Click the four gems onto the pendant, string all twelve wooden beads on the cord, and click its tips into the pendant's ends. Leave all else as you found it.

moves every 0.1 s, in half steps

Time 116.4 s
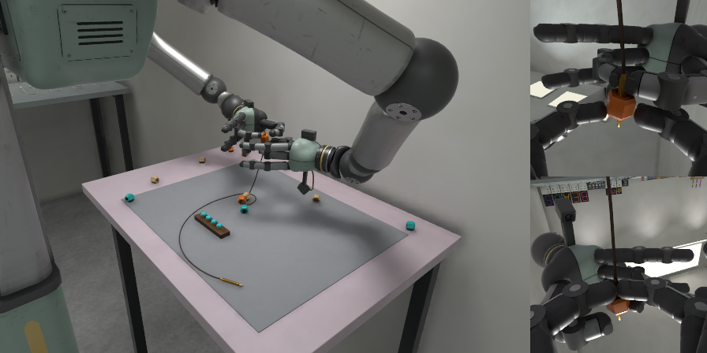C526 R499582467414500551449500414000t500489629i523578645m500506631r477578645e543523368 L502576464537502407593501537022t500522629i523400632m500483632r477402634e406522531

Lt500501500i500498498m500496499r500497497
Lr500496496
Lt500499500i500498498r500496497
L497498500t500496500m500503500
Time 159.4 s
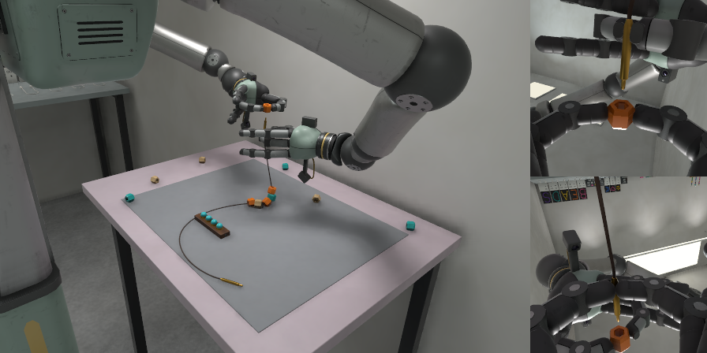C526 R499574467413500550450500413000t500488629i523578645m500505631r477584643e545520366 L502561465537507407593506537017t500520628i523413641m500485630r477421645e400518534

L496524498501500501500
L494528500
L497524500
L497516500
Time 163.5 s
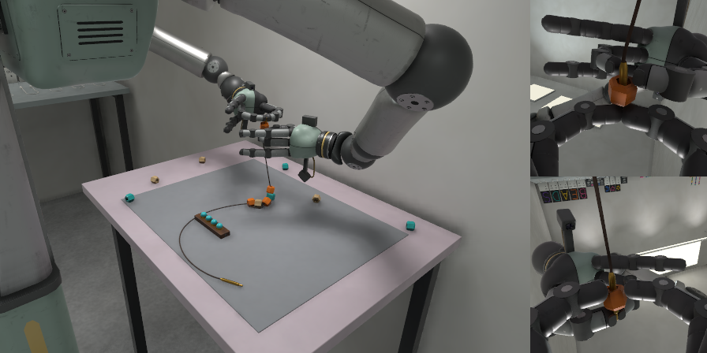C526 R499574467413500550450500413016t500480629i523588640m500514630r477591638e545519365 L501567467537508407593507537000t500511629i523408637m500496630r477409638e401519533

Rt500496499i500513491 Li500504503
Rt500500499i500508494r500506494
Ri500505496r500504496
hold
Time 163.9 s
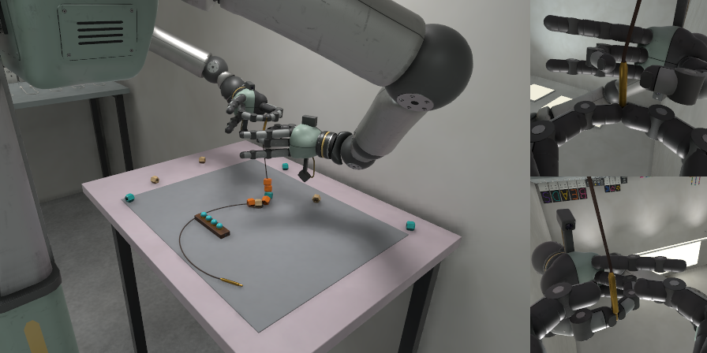C526 R499574467413500550450500413026t500477628i523601630m500520630r477600631e545519365 L501567467537508407593507537000t500511629i523411640m500496630r477411639e401519533

Rt500501501i500501499r500502498 Li500499499r500501501
hold
R497498500t500502500m500499500 L496498498497500497500
R494498505t500505500m500495500r500501500 L494496503485500486500i500501500
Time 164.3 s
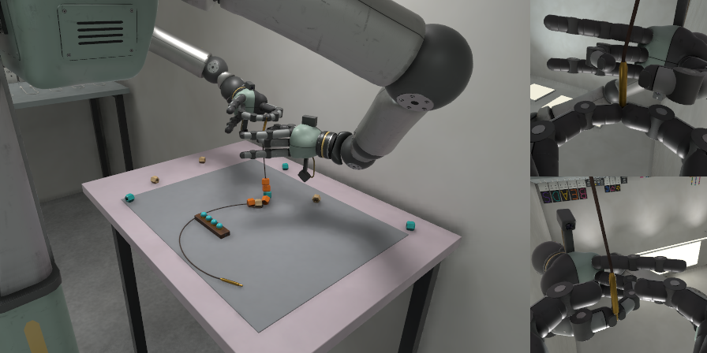C526 R499574467413500550450500413025t500478629i523601631m500520630r477602629e545519365 L501567466537507407593506537000t500511629i523411639m500496630r477412640e401519533

R491500511 L491494508473500476500
R492500510t500504500i500502498m500495500 L493496507477500480500
Rt500503500m500495500 Li500501501m500503499
Rt500503500m500495500
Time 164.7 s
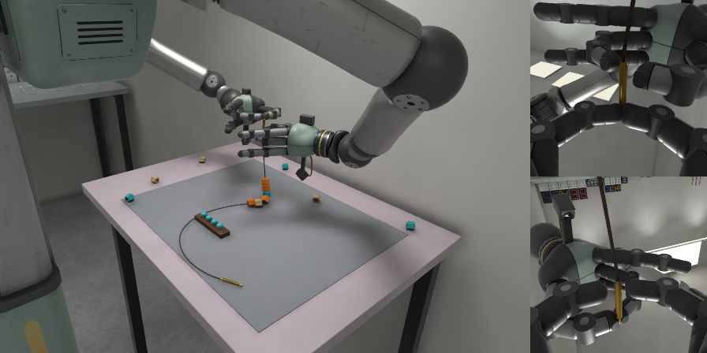C526 R498574469413500550450500413015t500482629i523600631m500514630r477603629e545520367 L500566468537489408593500537000t500511629i523412640m500496630r477412640e401526530

Rt500503500m500495500
Rt500504500m500495500 L499498499r500500499
Rt500504500m500495500
Rt500504500m500495500
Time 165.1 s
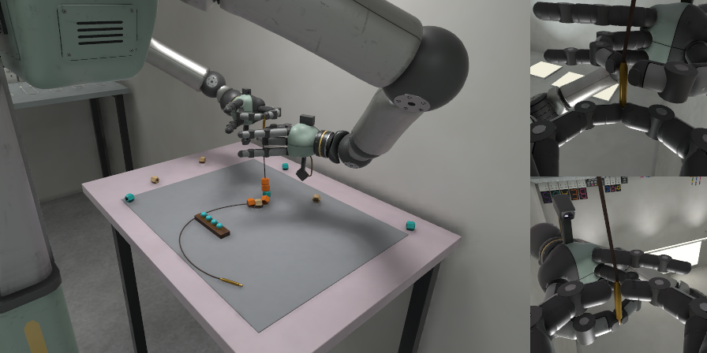C526 R498574469413500550450500413005t500486629i523600631m500508631r477603629e545520367 L500566468537489408593500537000t500511629i523413640m500496630r477412640e401526530

Rt500505499m500496500
Rt500505499m500499500
Rt500501498i500502498m500497498 L499498499499500499500
Rt500501498i500499500m500495496r500497502
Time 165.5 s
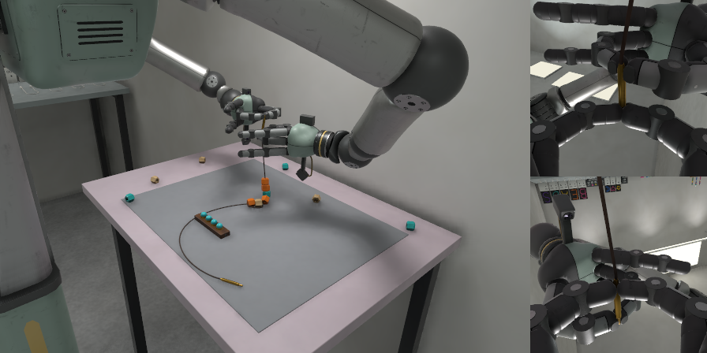C526 R498574469413500550450500413000t500489629i523600631m500506631r477603629e545520367 L500566468537489408593500537000t500511629i523413640m500496631r477412639e401526530

Rt500502498i500497503m500493496r500494505 Li500499499
Rt500504498i500495504m500492496r500494505
Ri500495503r500494505 Lm500502499
R497496500t500505497i500495504m500492495r500494505 L497496497t500499500i500500501m500501500
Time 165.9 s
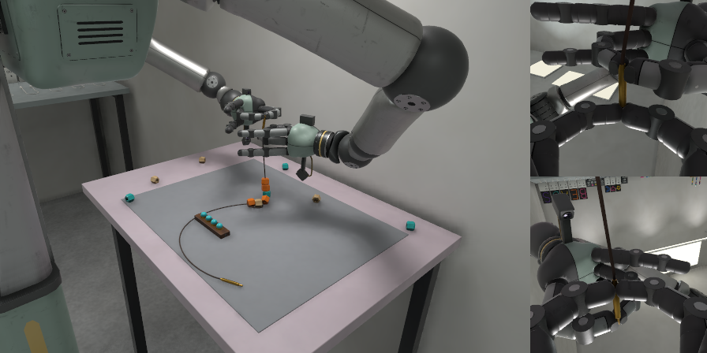C526 R498574469413500550450500413000t500488629i523594636m500505631r477596635e545520367 L500566468537489408593500537000t500511629i523412640m500496631r477412639e401526530

R497494500i500493504r500493505 L497494497t500501500i500501501m500499500
Ri500493504r500493504
Ri500497502r500496503 Lt500501500m500498500
Rr500495503 Lt500502500
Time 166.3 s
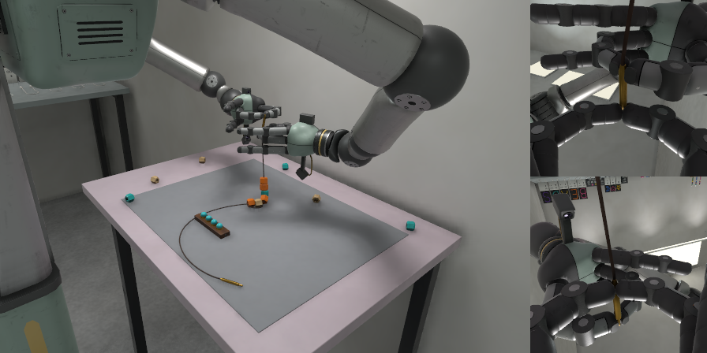C526 R498573469413500550450500413000t500488629i523584643m500505630r477589640e545520367 L500565468537489408593500537000t500512629i523413641m500495631r477412639e401526530

Lt500504500m500497500
Rr500498501 Lt500508500i500495497m500492500r500496498
R497498497r500498501 L497498500t500509500i500490493m500488500r500492495
L494500508t500511501i500489492m500487500r500491494
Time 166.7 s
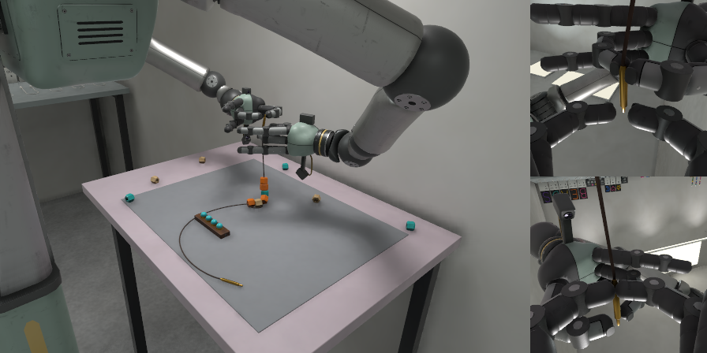C526 R498573469413500550450500413000t500488629i523587642m500505630r477585642e545520367 L500565468537489408593500537012t500518629i523409638m500488630r477408637e400526530

L489500521t500511500i500490492m500487500r500491493
Rr500498501 L484504536t500507500i500493494r500493495
L482508554503500503500t500503500r500495496
R502498496 L490524576513500526500t500499500
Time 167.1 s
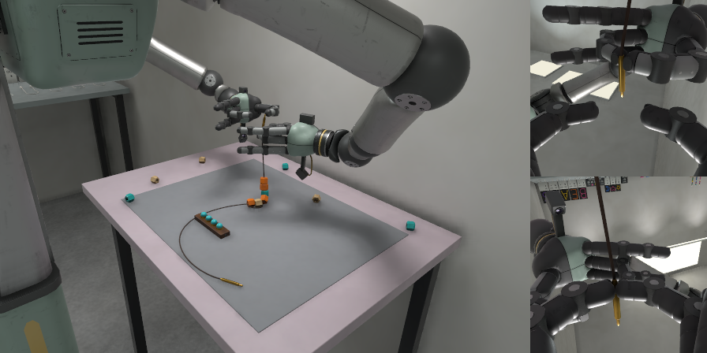C526 R498573469413500550450500413000t500488629i523587642m500505630r477583643e545520366 L497566476537490408593501537033t500527629i523399630m500476631r477398630e399524531

R506496492r500498501 L505540589526500552500t500499500i500499499
R511496485 L521546583536496570500i500499499
R514496479 L533546567543490577500
R514496479 L535544554545480580500
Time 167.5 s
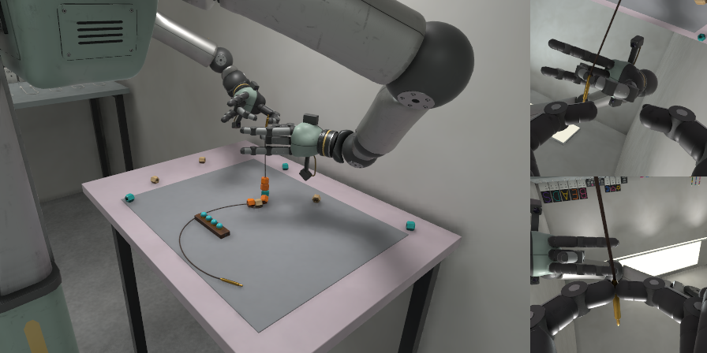C526 R500573467413500550450500413000t500488629i523587642m500505630r477582644e545519364 L501577494536530411582535545033t500526629i523398629m500475631r477398629e408509536

R512494481 L533540548547474579500
R509494484 L530540548550466576500
R508496488 L531540547552460569500e582450480
L531544547553454562500e588462469
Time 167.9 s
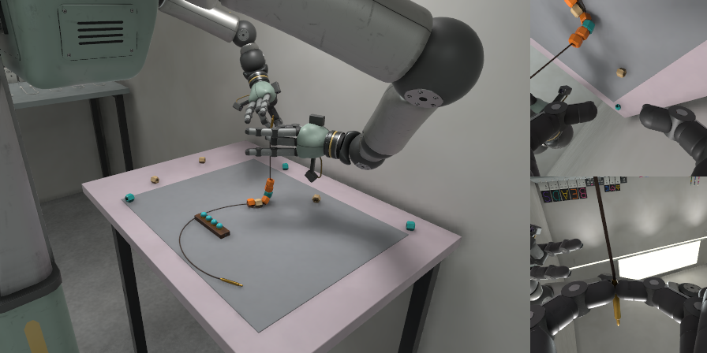C526 R503572463413500550450500413000t500488629i523587641m500505630r477582644e546517362 L508588506524575438541550576033t500526629i523398629m500475631r477398629e422497534

L534548550554450557500e603476453
R499498499e501496507 L534556547554450548500e608496435
L533564540553452541500
L523566525540462526500
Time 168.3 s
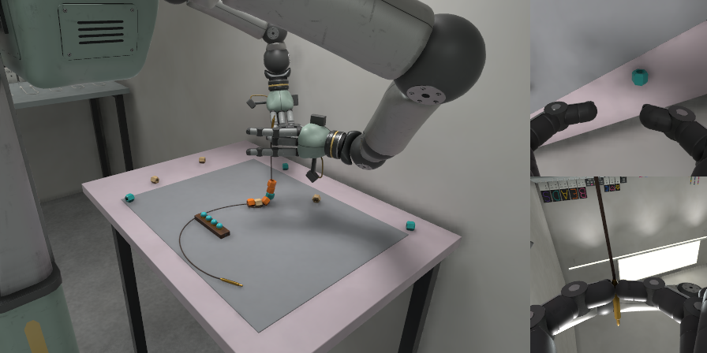C526 R503572463413500550450500413000t500488629i523587641m500505630r477582644e546516362 L515600517506598479493521597033t500526629i523398629m500475631r477398629e444496522

L514560512526476514500
L503538503514488506500
hold
hold
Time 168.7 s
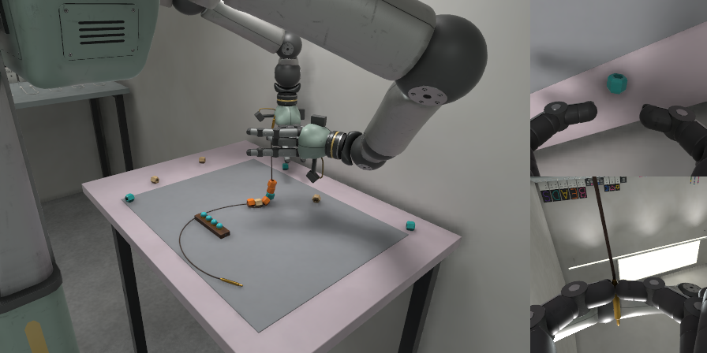C526 R503572463413500550450500413000t500488629i523587641m500505630r477582644e546516362 L518609519501600492480508598033t500526629i523398629m500475631r477398629e451501514

L496500498
hold
L497502497499502499500t500499500m500501500
L499514490499508499500t500495500m500505500
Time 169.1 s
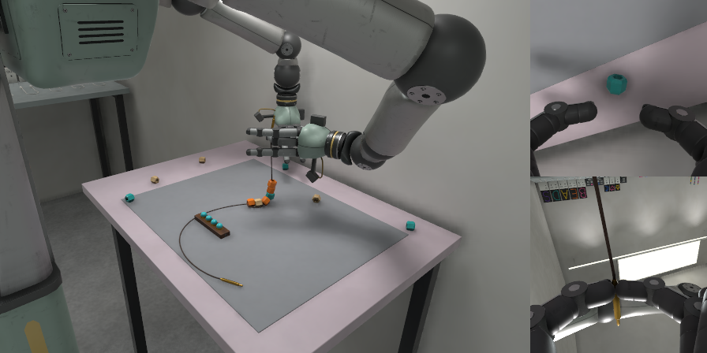C526 R503572463413500550450500413000t500488629i523587641m500505630r477582644e546517362 L518609519502600492481508598033t500526629i523398629m500475631r477398629e451501514

L497532484500516500500
L496544487m500505500
L495550494500504500500t500497500m500505500
L497540497m500505500
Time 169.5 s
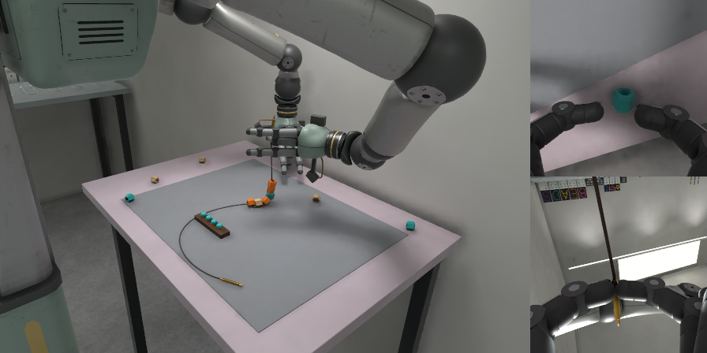C526 R503572463413500550450500413000t500488629i523587641m500505630r477582644e546517362 L518618517501600491488509599023t500522629i523398629m500481631r477398629e454507508

L496530501t500497500
L496512501t500497500
L496502498t500501500
Lt500500499i500502502m500504498r500502502
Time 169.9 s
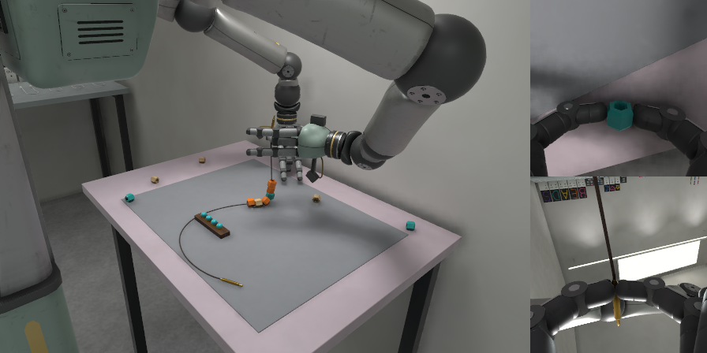C526 R503572463413500550450500413000t500488629i523587641m500505630r477582644e546516362 L518622517501600491488509599018t500519628i523398629m500484631r477398629e455510505

Lt500498498i500504504m500507496r500506505
Lt500496498i500506505m500508496
Lt500496499i500506505r500506505
Li500506505r500506505
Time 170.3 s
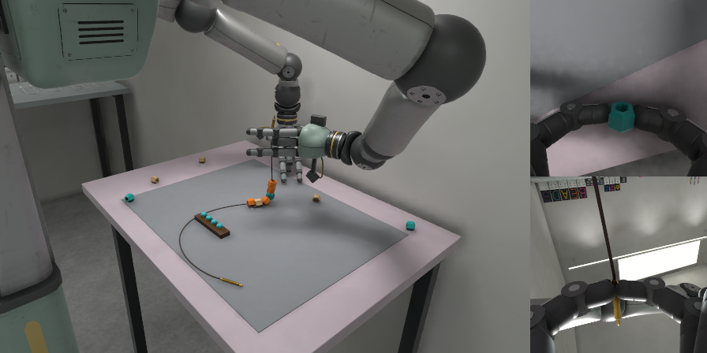C526 R503572463413500550450500413000t500488629i523587641m500505630r477582644e546517362 L518622517501600491488509599015t500519627i523403634m500486629r477403634e455510505

Lt500496500i500507505r500507505
L493486498i500507505m500507498r500506505
L493466498499502499500i500507504
L491432487490510495500t500495499i500507504m500508497r500504502
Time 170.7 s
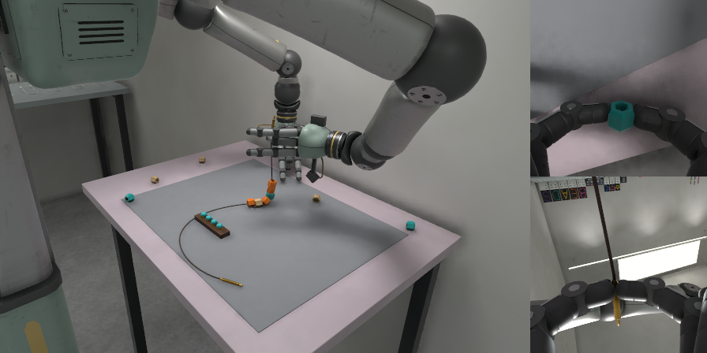C526 R503572463413500550450500413000t500488629i523587641m500505630r477582644e546517362 L518619517501600491489509599015t500519628i523411639m500486630r477410639e454508508

L482402471479518489500i500507504m500507497r500501501
L474392453464534475500t500497499i500507504m500506497
L468400440451546463500t500498499i500505502m500505498r500496497e405456583
L467410433446552455500i500500499m500504498r500495496e404480567
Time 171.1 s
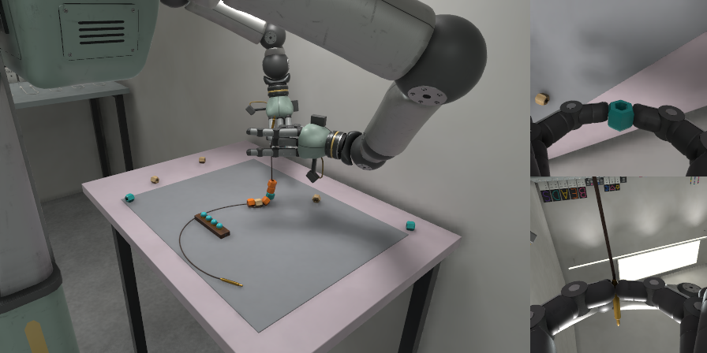C526 R503572463413500550450500413000t500488629i523587641m500505630r477582644e546516362 L514598507513593466516532594015t500518628i523419644m500486631r477413641e436496527

L469422436446552446500t500499500i500495497m500503499r500493495e410506549
L472426439447548438500i500491496r500491494
L473428441450544435500i500491495m500502499r500491493
L472428439451538428500i500493495r500492494
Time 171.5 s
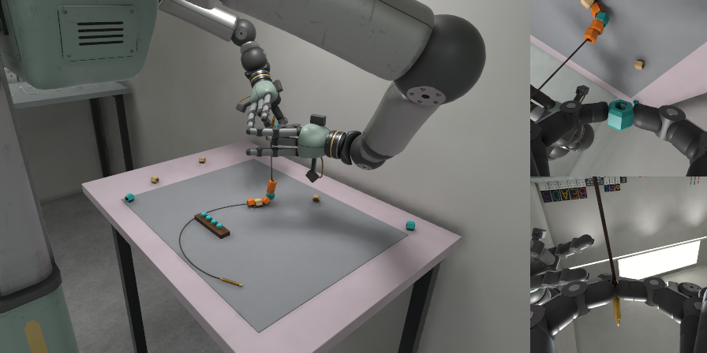C526 R503572463413500550450500413000t500488629i523587641m500505630r477582644e546517362 L509581493528564429563544564016t500519629i523411640m500486631r477408638e417498536

L472428436454530425500i500494496r500494495
L471424432456522421500i500495496
L473422425459516421500t500499500i500496497r500496496
L483434416467510436500i500497498
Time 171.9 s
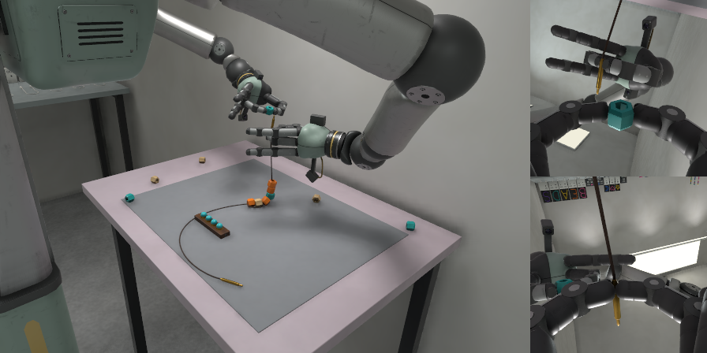C526 R503572463413500550450500413000t500488629i523587641m500505630r477582644e546517362 L503564478537519409590516540016t500519629i523405635m500485631r477405636e403510537

L499452409476504455500i500497498r500495496
L512472414484502474500
L519490434
L512498462
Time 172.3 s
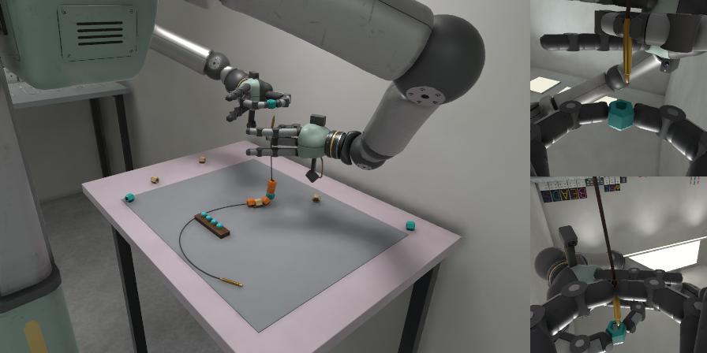C526 R503572463413500550450500413000t500488629i523587641m500505630r477582644e546517362 L505557461537500407593500537016t500519629i523402633m500485631r477401633e403519533

hold
L497500500i500501500
Li500501501
hold
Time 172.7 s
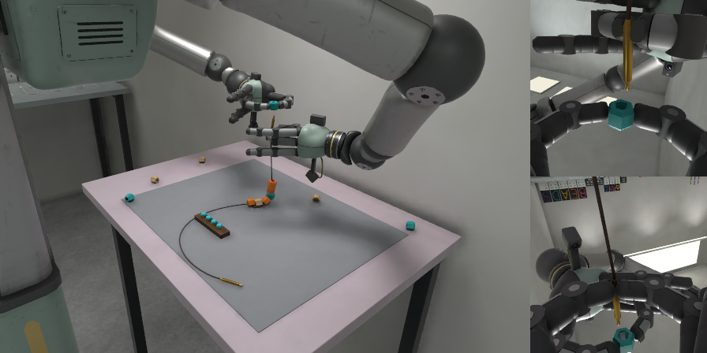C526 R503572463413500550450500413000t500488629i523587641m500505630r477582644e546517362 L506557460537500407593500537016t500519629i523403633m500485631r477400632e404520533

hold
hold
L496500498
L496500498i500499499
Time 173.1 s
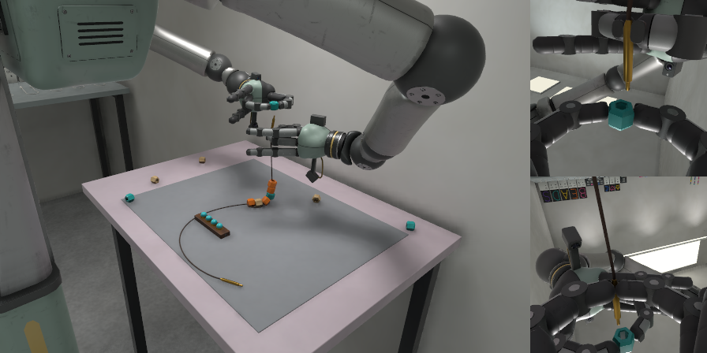C526 R503572463413500550450500413000t500488629i523587641m500505630r477582644e546517362 L506557460537500407593500537016t500519629i523403634m500485631r477400632e404520533

hold
hold
L504502502508500515500t500498499i500501501r500501500
L510506502516500526500
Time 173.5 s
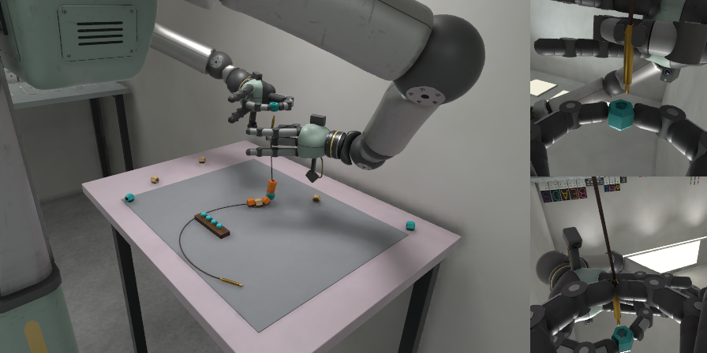C526 R503572463413500550450500413000t500488629i523587641m500505630r477582644e546517362 L507558460537506407593506537016t500519629i523402633m500485631r477402633e404519533

L506508500513500521500
L499512499i500499499
L494518500m500503498r500497497
L493524501i500499499
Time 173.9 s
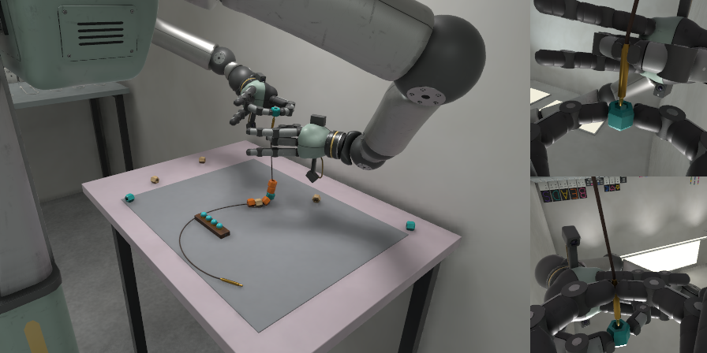C526 R503572463413500550450500413000t500488629i523587641m500505630r477582644e546517362 L507562460536512408592510538016t500519629i523402633m500486631r477406636e406516534

L493524501i500502501r500496497
L494518500t500497499i500503502m500504499r500497497
L497508500i500505504m500505498r500498498
Li500506504r500501500
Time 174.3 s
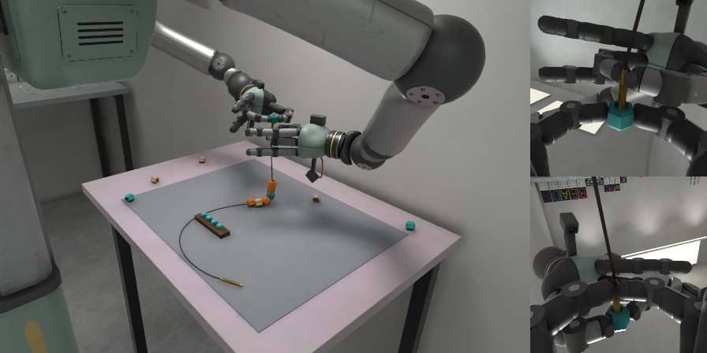C526 R503572463413500550450500413000t500488629i523587641m500505630r477582644e546517362 L506565461536512408592510537015t500519629i523406636m500486631r477404635e406518533

Li500506504m500504498r500506504
Lt500498499i500503502
Li500499500m500503498r500503502
Lt500499499i500497498m500502499r500499499
Li500497498r500497498
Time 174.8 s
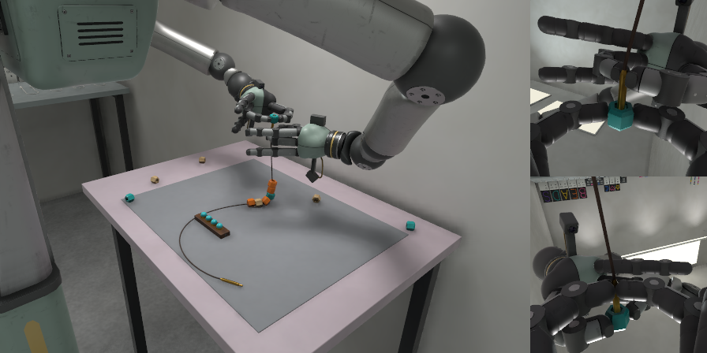C526 R503572463413500550450500413000t500488629i523587641m500505630r477582644e546517362 L506565461536512408592510538016t500519629i523408638m500485631r477409638e406518533

Li500496497r500496497
L497498500t500498499i500498498m500503498r500497498
Lm500504498r500499500
Li500502501r500502502
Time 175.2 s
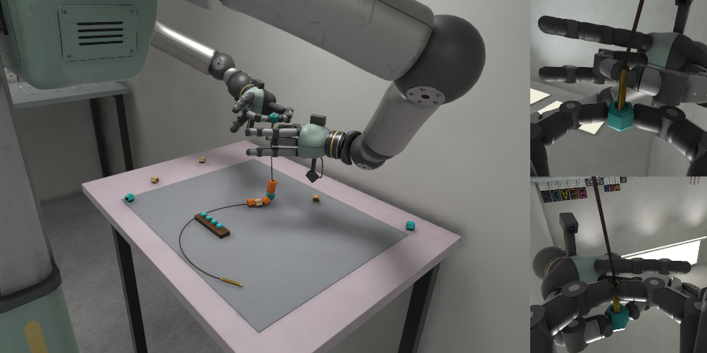C526 R503572463413500550450500413000t500488629i523587641m500505630r477582644e546517362 L506565461536512408592510538016t500519629i523406636m500486631r477405635e406518533

Lt500497499i500504502m500505498r500505503
Lt500498499i500501501m500503499r500502501
L499500499t500501500i500498499m500499500r500497498
L499502499
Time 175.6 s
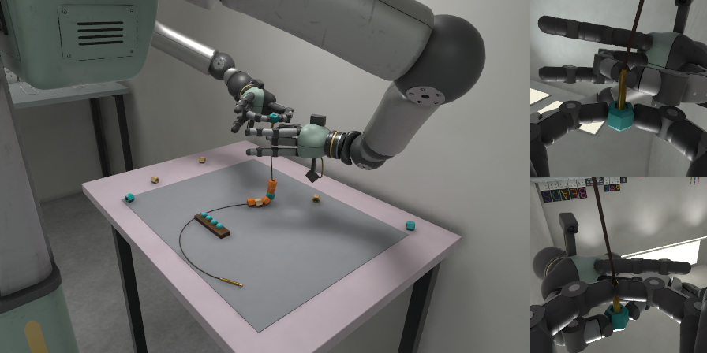C526 R503572463413500550450500413000t500488629i523587641m500505630r477582644e546517362 L506565461536512408592510538016t500519629i523407637m500485631r477407637e406518533

Lt500501500i500499499m500499500
Lt500501500m500499500
Lt500502500m500499500
Lt500504500m500497500
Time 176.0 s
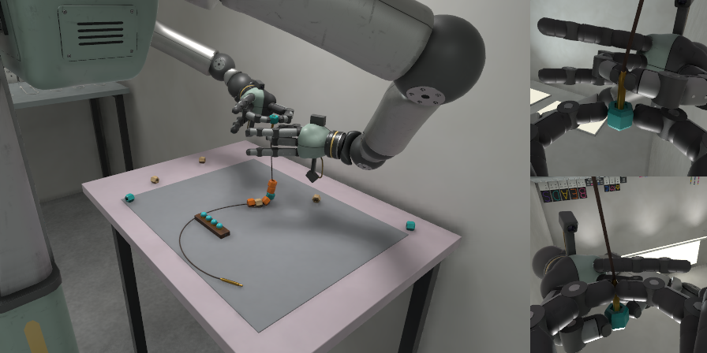C526 R503572463413500550450500413000t500488629i523587641m500505630r477582644e546517362 L506566461536512408592510538019t500520629i523406636m500484631r477404635e406518533

Lt500503500i500498499m500496499r500499499
L497498500t500501500i500495497r500496497
Li500494495r500495495
Li500495496r500495496
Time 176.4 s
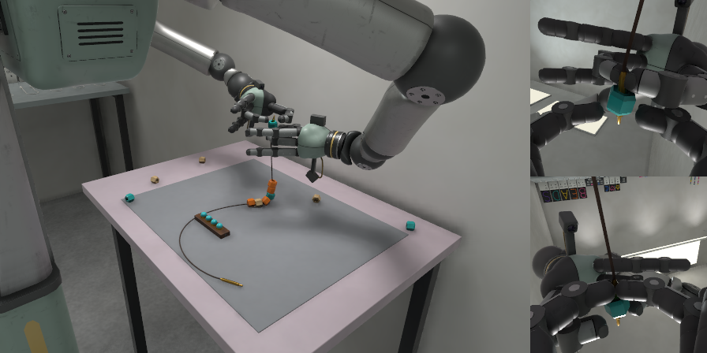C526 R503572463413500550450500413000t500488629i523587641m500505630r477582644e546517362 L506566461536512408592510538025t500523628i523401632m500480631r477402633e406518533

L496496501t500495500i500497497m500504500r500496496
L493492507499500499500t500494501m500505500
L494492508m500505500
Lm500505500
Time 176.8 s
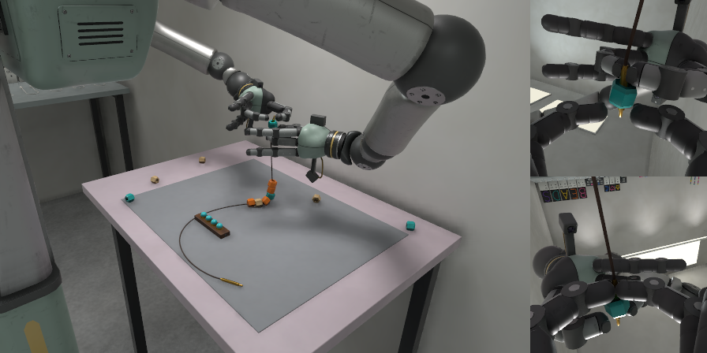C526 R503572463413500550450500413000t500488629i523587641m500505630r477582644e546517362 L505565462536511408592510538016t500518629i523401632m500484631r477401632e405518533

L497496500t500497500m500505500
Lt500497500m500505500
L499498499t500496499m500505500
Lt500496499m500505500
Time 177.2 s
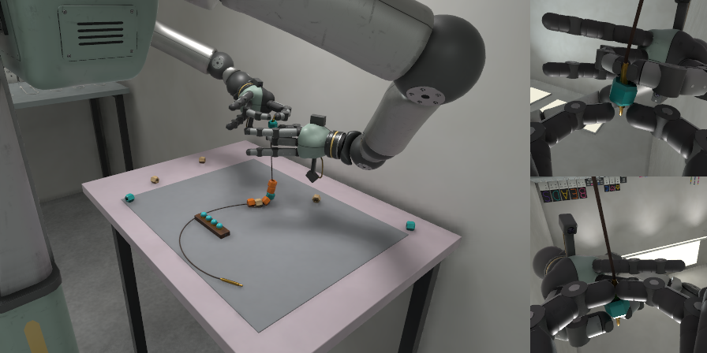C526 R503572463413500550450500413000t500488629i523587641m500505630r477582644e546517362 L505565462536511408592510538007t500515629i523401632m500490631r477402633e405517533

Lt500496500m500505500
Lt500496500m500505500
Lt500496500
Lt500495500m500501500
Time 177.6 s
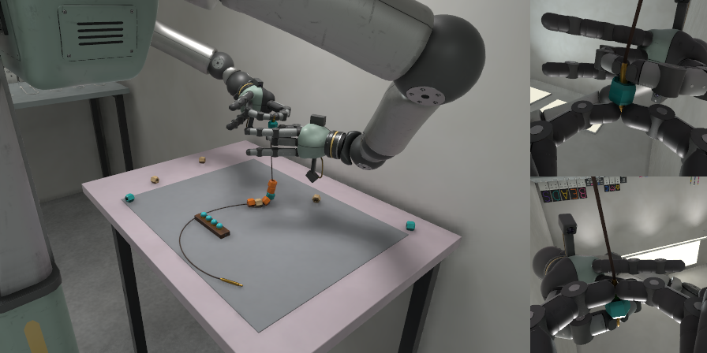C526 R503572463413500550450500413000t500488629i523587641m500505630r477582644e546517362 L505565462536511408592510537000t500511630i523401632m500494631r477402633e405517533

Lt500499499m500503498r500496496
Rt500503499i500501499m500496498 Lt500498497i500499499m500507495r500498498
R499494499t500499500i500501500m500499500 L497494497t500496496i500503502m500510493r500502501
Rm500501500 Li500506504m500509494r500504503
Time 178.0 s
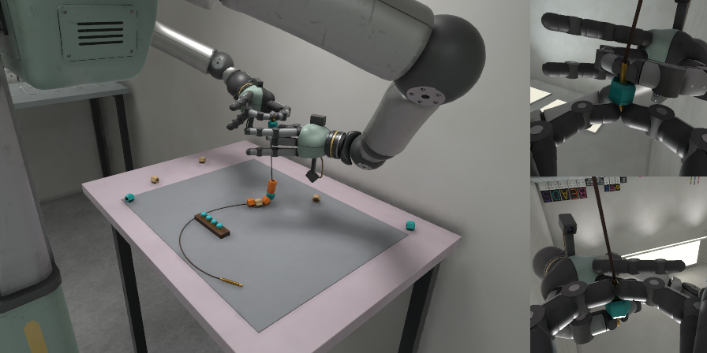C526 R503572463413500550450500413000t500488629i523586642m500505630r477582644e546517362 L505564462536511408592510537000t500511629i523403634m500494631r477404635e405517534

R497496500i500501499 Li500506504m500508495r500505503
R497498500t500498500m500502500 Lt500497498m500506497
Rt500498500m500502500 Li500497498m500505497r500498499
Rt500495500i500502499m500506500r500501499 Lr500495496
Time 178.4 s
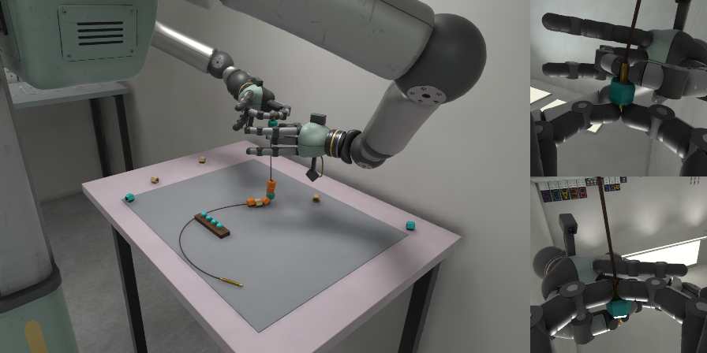C526 R503571463413500550450500413003t500486629i523586641m500507630r477582644e546516362 L505564462536511408592510537000t500511629i523412641m500494631r477412641e405517534

Rt500492500i500508495m500510500r500511493 Li500494496r500494496
Rt500490500i500511492m500513500r500514492 Li500496497r500495496
Rt500493500i500508494r500513491
Rt500497500r500511492
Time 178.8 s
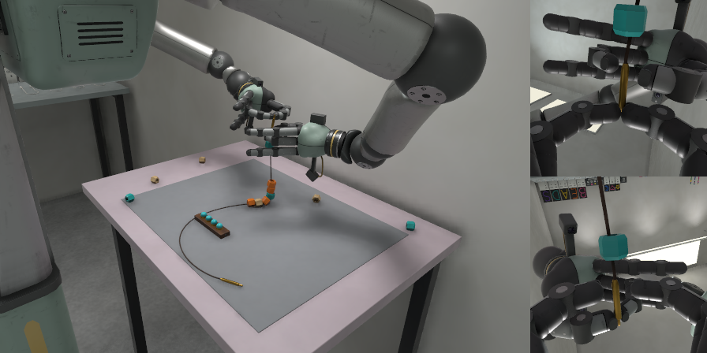C526 R503571463413500550450500413024t500478629i523595636m500519630r477594636e546516362 L505564462536511408592510537000t500511629i523408638m500494631r477410639e405517534

Ri500504497r500508493
Ri500504497
Rt500501500i500504497r500502498
Ri500504496r500504496
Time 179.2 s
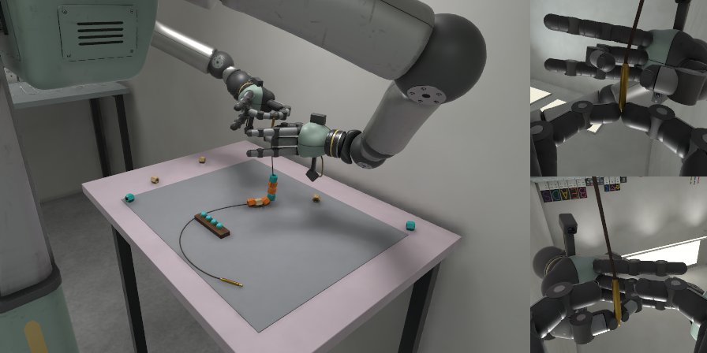C526 R503571463413500550450500413026t500477629i523598633m500521630r477599633e546516362 L505564462536511408592510537000t500511629i523408638m500494631r477411640e405517534

Ri500504496r500504496
R497496500t500504500m500496500 L496496501495500491500
R499492501t500505500m500495500 L493496504488500478500
R497492503 L490498504488500478500
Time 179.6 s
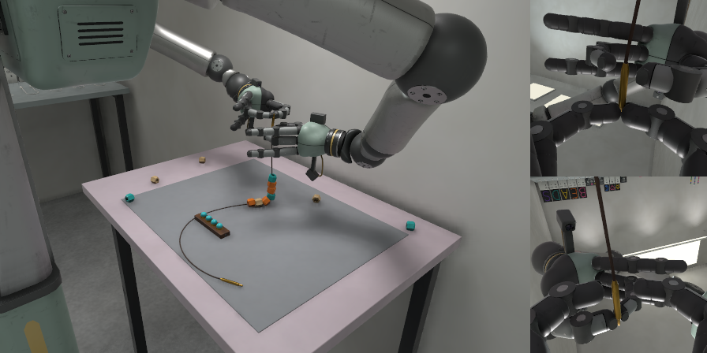C526 R503571463413500550450500413021t500480629i523602629m500518630r477598633e546516362 L505564463537505407593504537000t500511629i523408638m500494631r477411640e404520533

Rt500503500m500495500
Rt500503500m500495500r500504496
Rt500503500m500495500
Rt500504500m500495500 L499498499
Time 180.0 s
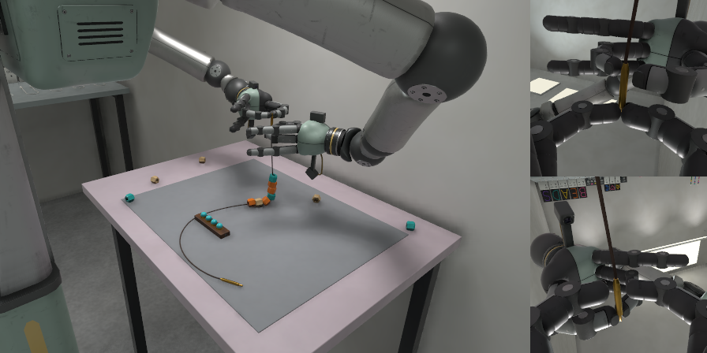C526 R503570464413500550450500413012t500483629i523602629m500513630r477598633e546516362 L504563463537501407593501537000t500511629i523408638m500494631r477411640e404521532

Rt500504500m500495500
Rt500504500m500495500
Rt500504499m500495500
Rt500504499m500496500
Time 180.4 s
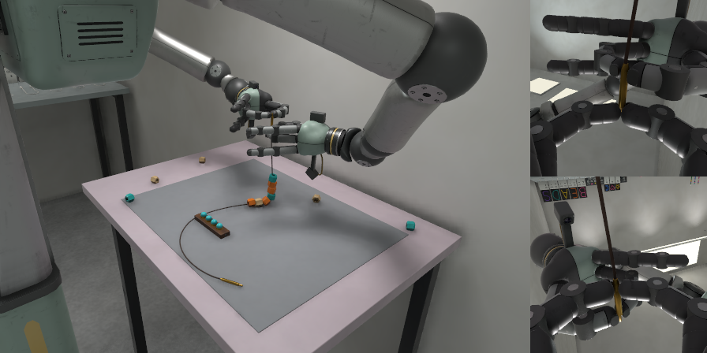C526 R503570464413500550450500413002t500487629i523602629m500507631r477598633e546516362 L504563463537501407593501537000t500511629i523408638m500494631r477411640e404521532

Rt500505500
Rt500500499m500499499
Rt500501498i500498502m500496497r500503497
Rt500503497i500495504m500492495r500501500
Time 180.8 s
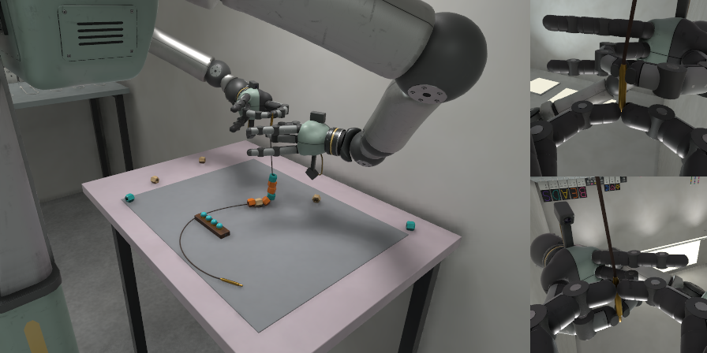C526 R503570464413500550450500413000t500489629i523602629m500506631r477598633e546516362 L504563463537501407593501537000t500511629i523408638m500494631r477411640e404521532

Rt500504497i500494505m500492495r500497502
R499498499i500494505r500495504 L499498499499500499500t500499499i500498499m500503499r500497498
R499496499t500505497i500494505m500491495r500494505 L497494497t500499500i500499500m500501500r500499500
R499494499i500493505r500493505 L497494497t500501500m500499500
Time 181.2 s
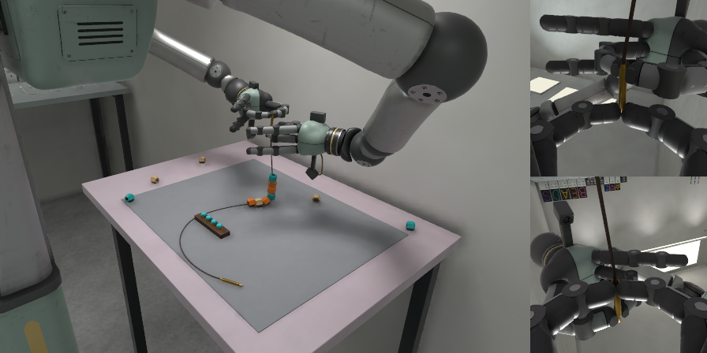C526 R503570464413500550450500413000t500489629i523595635m500506631r477594637e546516362 L504563463537500407593501537000t500512629i523407638m500494631r477410640e404521532

Ri500493504r500495503
Ri500493504r500497502 L499498499t500502500m500498500r500501501
Ri500493504r500496502 Lt500502500m500498500r500502501
Ri500493504r500495503 Lt500505500m500495500
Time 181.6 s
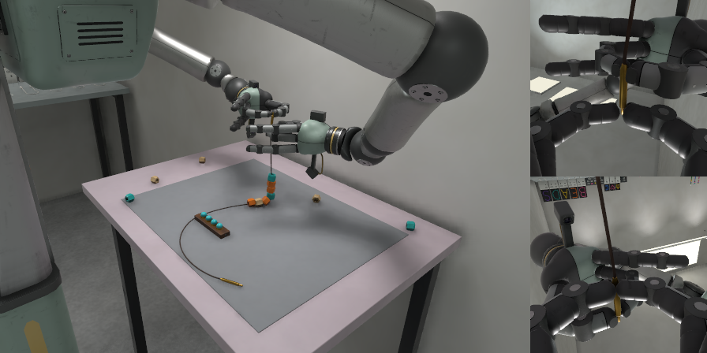C526 R503570464413500550450500413000t500488629i523587641m500506631r477588640e547516362 L505563463537500407593501537003t500513629i523409639m500493631r477411640e404521532

Ri500493504r500496502 Lt500508500i500494496m500490500r500493495
Ri500493503r500496502 L496498504t500510500i500491493m500488500r500488492
L491498514t500511500i500492493m500487500r500489492
Rr500497501 L486498529i500494495r500493494
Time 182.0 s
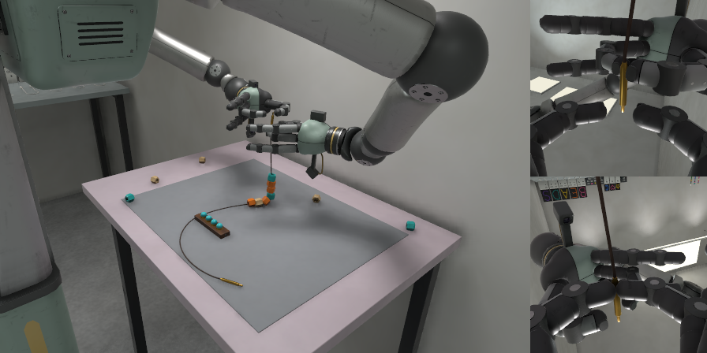C526 R503570464413500550450500413000t500488629i523578645m500506631r477583643e547516362 L504563464537500407593501537024t500522629i523402633m500481631r477403634e403521532

L479500543t500504500i500496496r500496496
R496498501r500497501 L469506558504500504500i500496496r500496497
R494498503r500497501 L453516577509500513500i500496496
R490498504 L440528589516498526500
